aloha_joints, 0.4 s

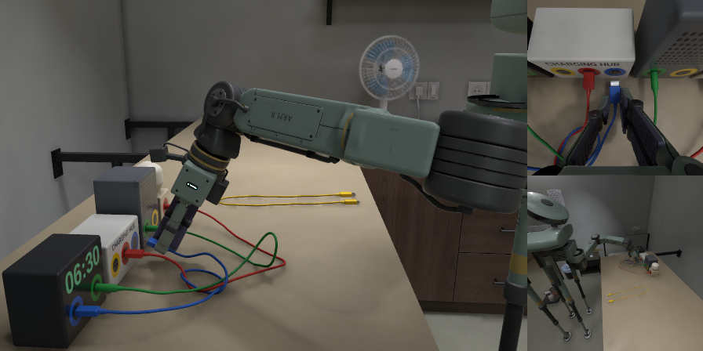R joints -70 102 83 113 96 72 -47, 779 90 42, 47 -1 -88, 0 -100 0, 16. Torso joints 561. Base. Camera 561 814 354, 8 -96 -26, -100 -8 0
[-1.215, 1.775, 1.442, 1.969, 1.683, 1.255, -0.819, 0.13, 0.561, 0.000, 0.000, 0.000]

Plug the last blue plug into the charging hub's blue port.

[-1.102, 1.810, 1.457, 1.779, 1.509, 1.400, -0.706, 0.00, 0.561, 0.000, 0.000, 0.000]
